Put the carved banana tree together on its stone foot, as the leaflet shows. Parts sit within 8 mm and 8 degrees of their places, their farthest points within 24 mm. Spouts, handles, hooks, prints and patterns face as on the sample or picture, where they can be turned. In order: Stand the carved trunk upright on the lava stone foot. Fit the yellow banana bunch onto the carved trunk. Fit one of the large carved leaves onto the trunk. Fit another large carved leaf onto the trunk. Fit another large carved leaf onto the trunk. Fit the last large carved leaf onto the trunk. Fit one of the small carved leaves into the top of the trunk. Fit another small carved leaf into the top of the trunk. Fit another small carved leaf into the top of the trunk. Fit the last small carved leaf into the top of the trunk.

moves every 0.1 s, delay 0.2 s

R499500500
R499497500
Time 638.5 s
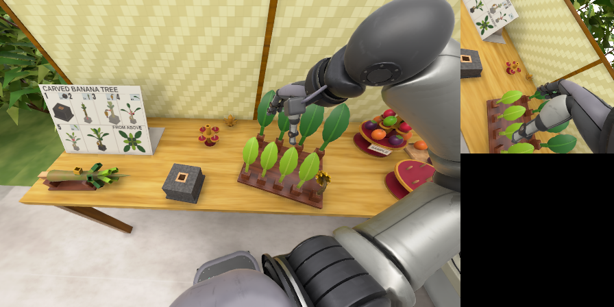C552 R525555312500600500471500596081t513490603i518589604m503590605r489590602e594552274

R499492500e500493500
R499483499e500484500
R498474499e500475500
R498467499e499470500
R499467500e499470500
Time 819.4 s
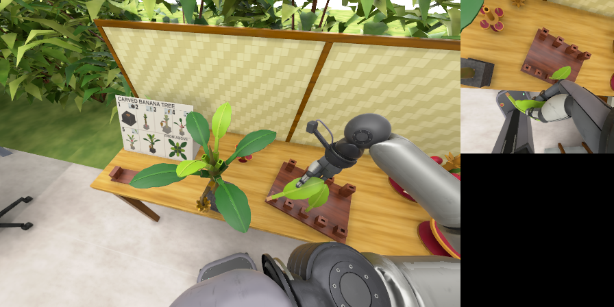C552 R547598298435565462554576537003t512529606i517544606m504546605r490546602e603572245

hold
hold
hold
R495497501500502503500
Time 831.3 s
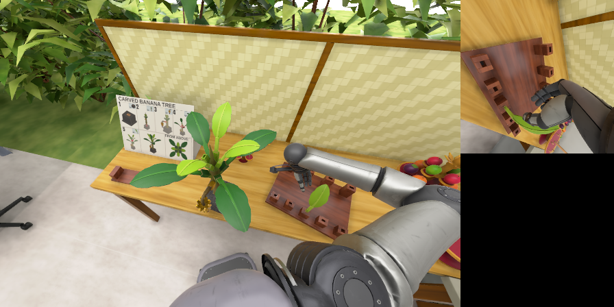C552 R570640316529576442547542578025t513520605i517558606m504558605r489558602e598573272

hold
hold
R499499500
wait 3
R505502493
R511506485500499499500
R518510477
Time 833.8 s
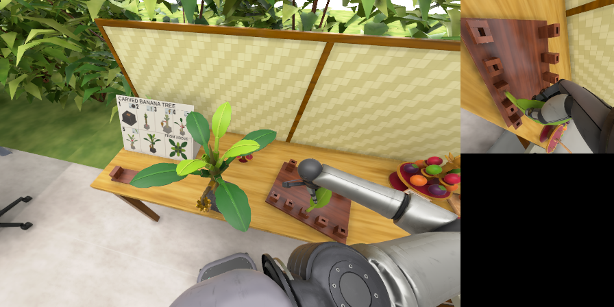C552 R580643305531576443546541579004t513529605i518545606m504546605r489543603e602576256

R500475500
R499481500
hold
hold
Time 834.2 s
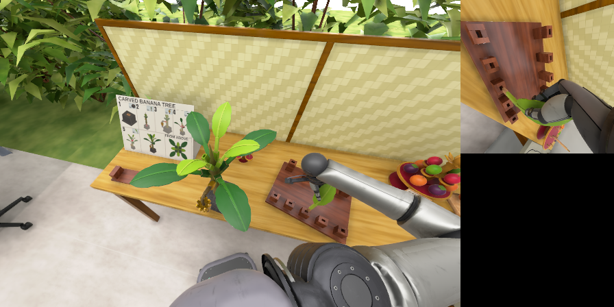C552 R580636305531576443546541579004t513529605i518545606m504546605r489542603e603576254

hold
hold
R498490501500499500500
R497478502500498502500m500499500
R492463504502494504500t499505499
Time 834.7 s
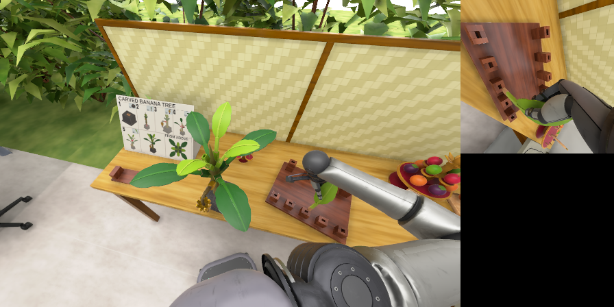C552 R580634305531576443546541579004t513529605i518545606m504546605r489542603e603576253

R488452507503489507500
R482446509505484510500
R479445511506482511500i499497499
R476447512507480512500
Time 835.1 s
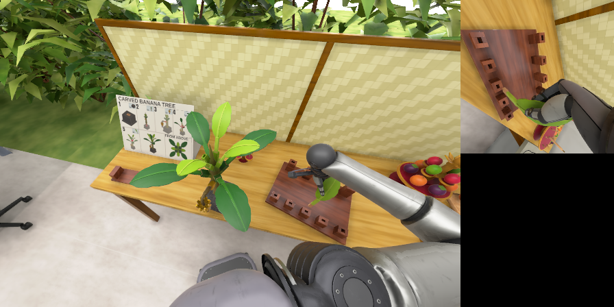C552 R578623307531579447538541583004t513528606i518545606m504545605r489542603e603577251

R475449513507479511500
R474450513507478510500
R473451513507477509500
R471452512508477508500
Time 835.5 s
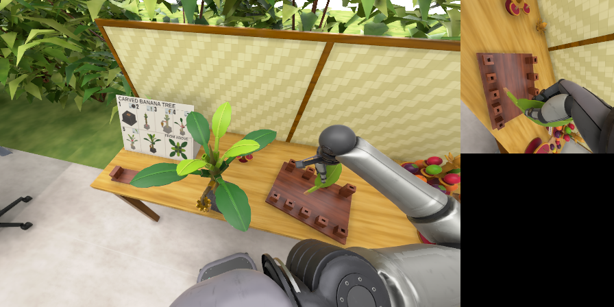C552 R572608310531585458517539591004t513529606i517545606m504545605r489541603e603577252

R469452512508477508500
R467451511508477507500
R466450511507476505500
R463449511507476503500
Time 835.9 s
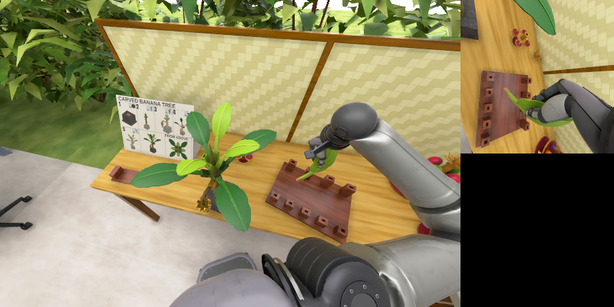C552 R563593315531591473490532594004t513529606i517546606m504545605r489541603e602575257

R461449510507476502500
R457449510507476501500
R455449509507475499500
R452450508506475497500
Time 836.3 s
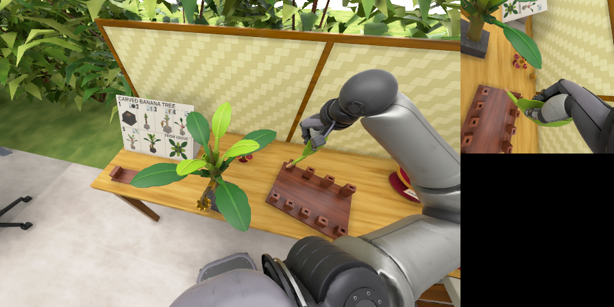C552 R552577319532594488464523590004t513529606i517546606m504545605r489541603e600569267

R449451508506475496500
R445453507505476495500
R441456507505476494500e462461536
R437461507505476492500e457461534
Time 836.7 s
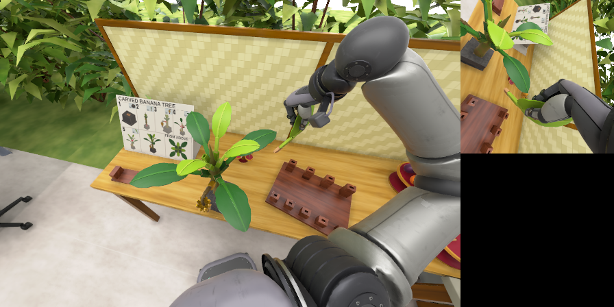C552 R538562322534594504441518579004t513529606i517546606m504545605r489541603e593558278

R433466507504477491500e453458528
R430473507503478490500
R428479505503479488500
R426487504502479486500e441461516
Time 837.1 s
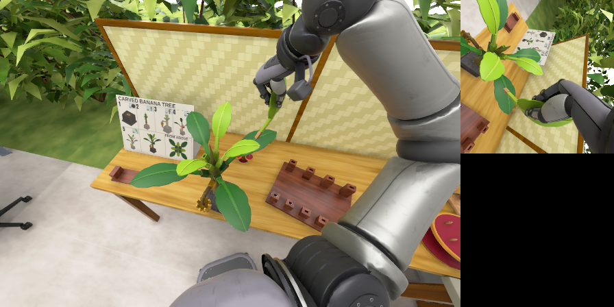C552 R517547325539590520422521559004t513529606i517546606m504545605r489541603e576541291

R426495503501480484500e436465513
R427504502499482482500e431471512
R428512501498484481500
R432520500496486479500e427482504
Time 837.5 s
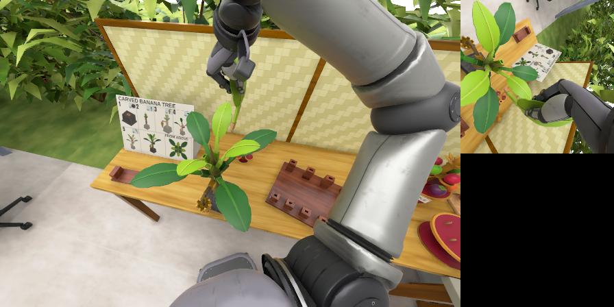C552 R494543327547583531415533541004t513529606i517546606m504545605r489541603e556530296

R436527498495488479500
R441534496495490478500e427492496
R447539495494491478500e429499494
R456543494494493480500
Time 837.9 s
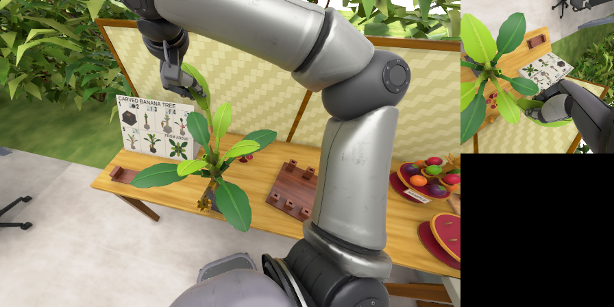C552 R474549328560572535420554526004t513529606i517546606m504545605r489541603e533525297

R466544494495495482500
R480539494496496488500
R491531495498498492500
R498519496
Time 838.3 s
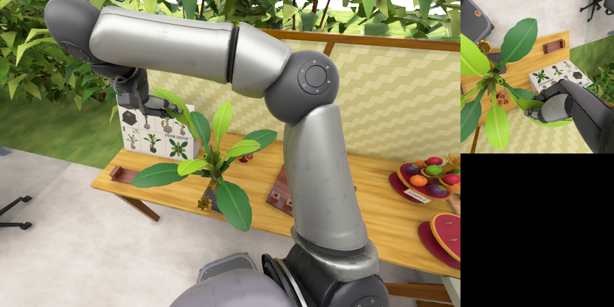C552 R461562326572560536432572517004t513529606i517546606m504545605r489541603e516527295

hold
hold
hold
hold
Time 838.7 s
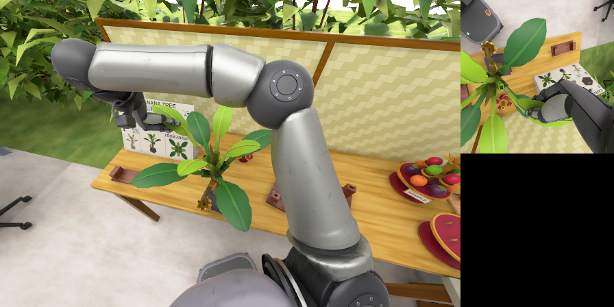C552 R459568325574556536436575515004t513529606i517546606m504545605r489541603e514529296

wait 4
R501499499
hold
hold
R500499499
hold
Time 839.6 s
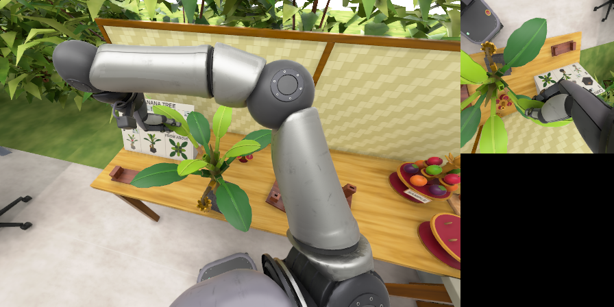C552 R459568325574557536435575515004t513529606i517546606m504545605r489541603e514529296

hold
R500501498498500498500
R501503498497501497500
R501504498497501497500e495500498
R501504498498501498500e497497496
R501503498
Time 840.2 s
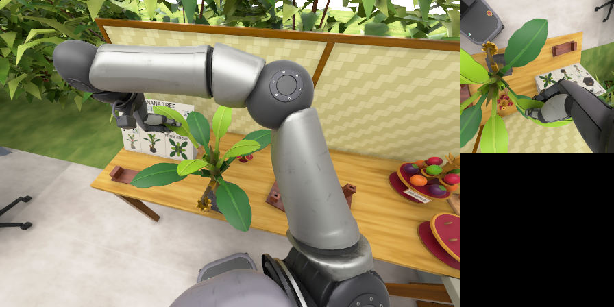C552 R460569325575556535436576514004t513529606i517546606m504545605r489541603e514529296

R501503498
R502504498
R502505498
R502505499
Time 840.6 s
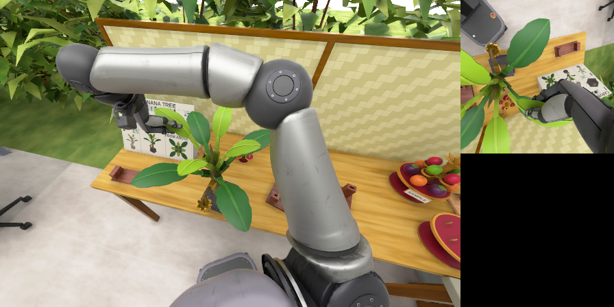C552 R460570325576555534438577513004t513529606i517546606m504545605r489541603e513528295

R502505498
R502504499
R501502499
hold
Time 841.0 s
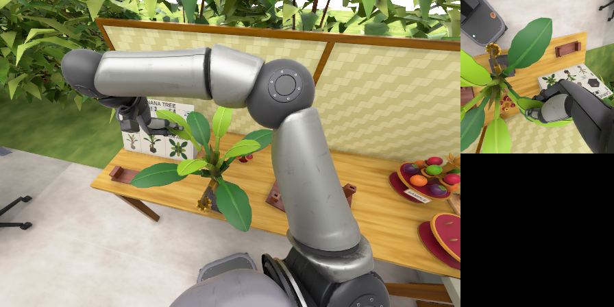C552 R461572324576555534438577513004t513529606i517546606m504545605r489541603e514528295

hold
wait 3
R503500498500500501500t499510497i500494498m500499499
R506500497500500502500t500516494i500491496m500498498r500498499
R508499496500500504500t501521491i499488495m500496498r500497498
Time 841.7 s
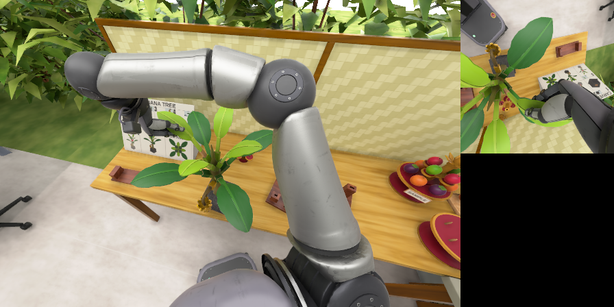C552 R461572324576555534438577513004t513529606i517545606m504545605r489541603e515528296

R509500495500500504500m500497499
R509501496500500504500t500520492
R508504496t500518493
R507507497i500487495r501497499
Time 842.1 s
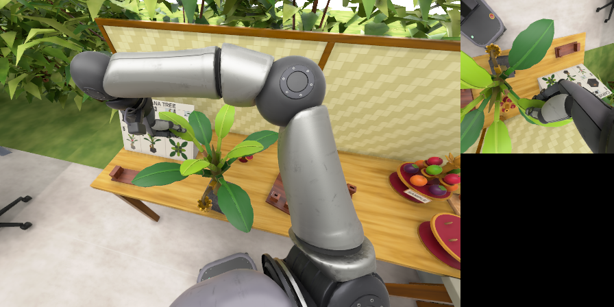C552 R463572324574558534435575513001t513531605i517546606m503544604r489541602e519527296

R506510498
R505511498
R504512498
R504512497
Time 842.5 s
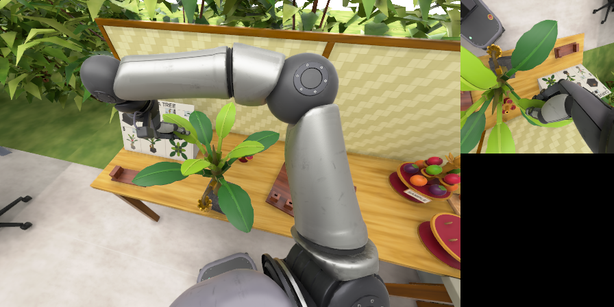C552 R465575323573559534434574513002t513530605i518546606m503544604r489540603e522527297

R504511498
R503508498
hold
Rt500520493i499490496
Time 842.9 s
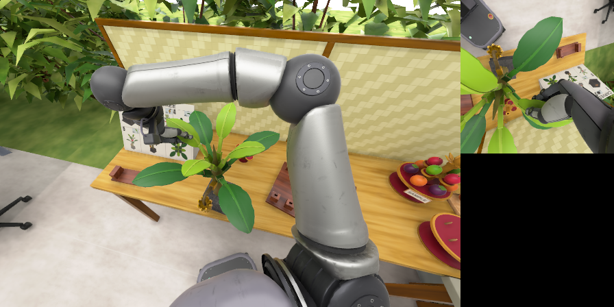C552 R466578323573559534434574514002t513530605i518545606m503543604r489540603e523527298

R503504500
hold
hold
R503503500
hold
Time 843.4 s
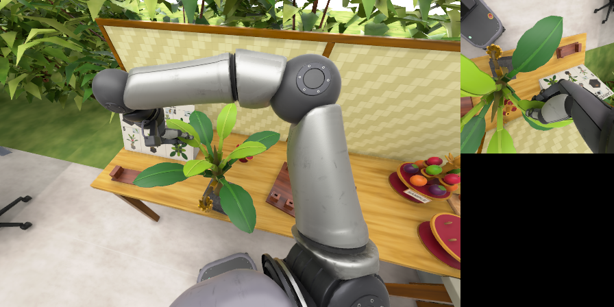C552 R467578322573559534434574514002t511529605i518544606m503543604r489540603e523527298

hold
R501503503497500500500
R499502505496501499500
R498502508494502499500
R497502508494502498500
R496501508494502499500
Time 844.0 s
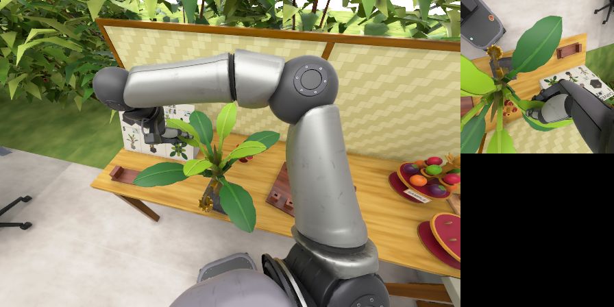C552 R466578323574560532435575512002t512529605i518544606m503543604r489540603e522528298

R496501508495502498500t502520492m500499499r501497498e491509505
hold
R498500503
R499500501499500500500
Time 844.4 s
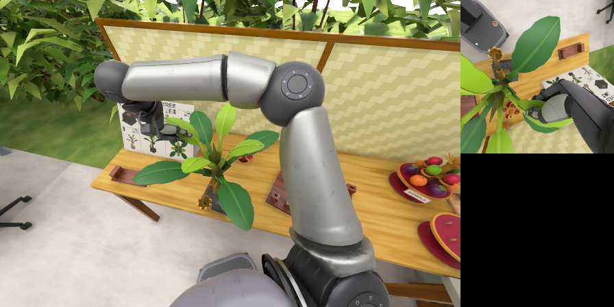C552 R465578325575560527436576509002t512530605i518545606m503544604r489540602e519530299

hold
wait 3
Rt500510497i499494498m500499500r500498499
Rt499500500i500499500m500499500r500499500
Rt500499500i500501500m500502500r500502500
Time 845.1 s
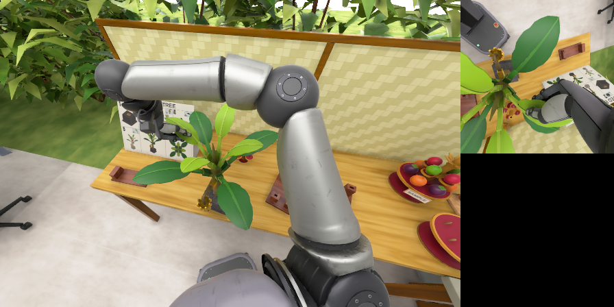C552 R465579326576560526436576509002t513530605i518545606m503544604r489541602e518531299

Rt500498500i500503500m500503500r500503500
R500500499t500497500i500507501m500505500r500504500
Rt500493499i500511499m500508500r500513501
Rt500486499i500516499m500513500r499520500
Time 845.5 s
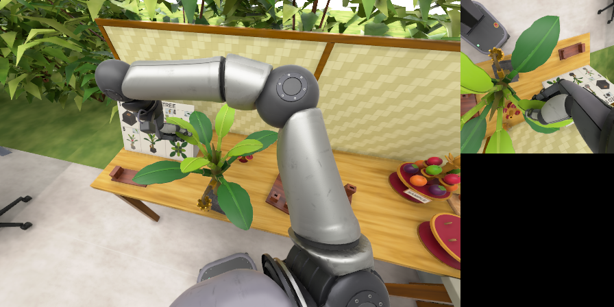C552 R465579326576560526436576509008t512527605i518549607m503547604r489544602e518531299

Rt500484500i500517499m500517501r500522499
Rt500489500i500512499m500515501r501515499
hold
hold
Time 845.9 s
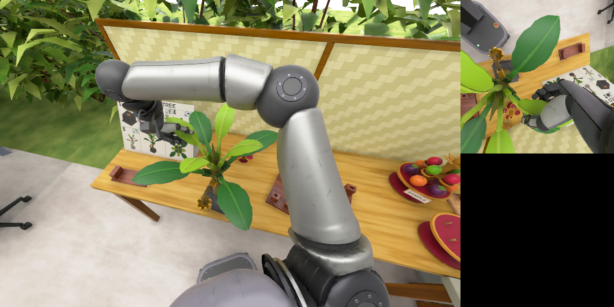C552 R465579326575560526436576509038t512513605i518566606m503562605r489564602e518531299

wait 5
R495498495
R488495488
R480492480
R474489473
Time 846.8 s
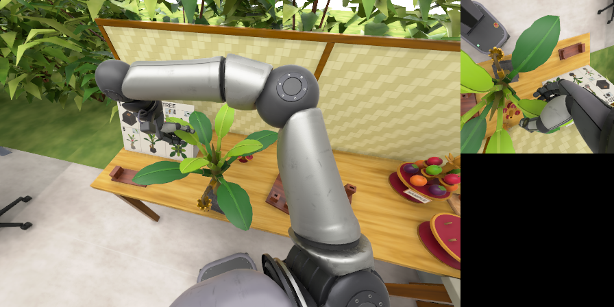C552 R464579326575560526436576509046t512510605i518569605m503568605r490569602e518531299

R471487467
R472484461e476495485
R475481456
R479478452
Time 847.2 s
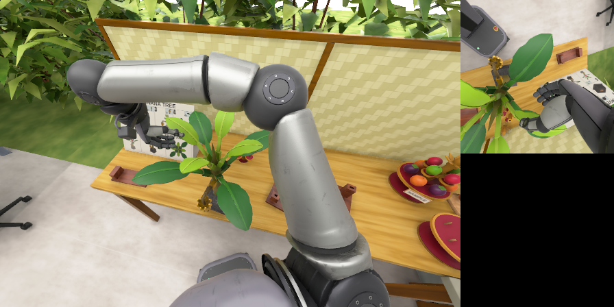C552 R456575317576560526436576509046t512510605i518569605m503568605r490569602e510529295

R483478455
R486482462e487486478
R490488473e490488481
R495493485
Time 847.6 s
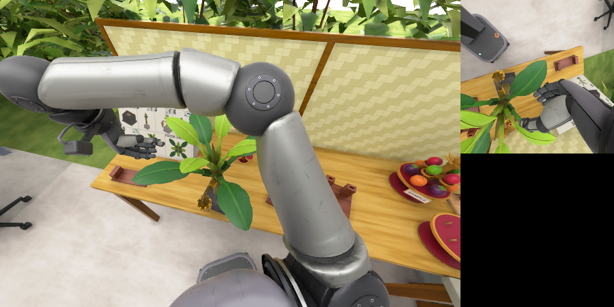C552 R450569303575560526436576509046t512510605i518569605m503568605r490569602e505526289

hold
hold
hold
hold
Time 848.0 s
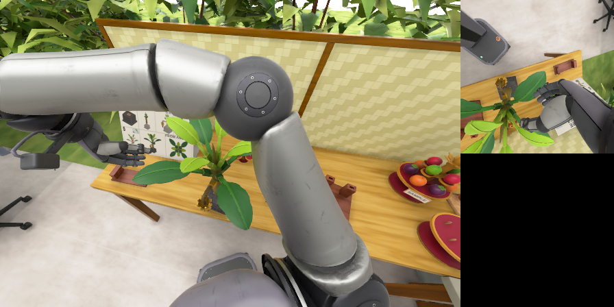C552 R448567298576560526436576509046t512510605i518569605m503568605r490569602e504524286

hold
hold
hold
hold
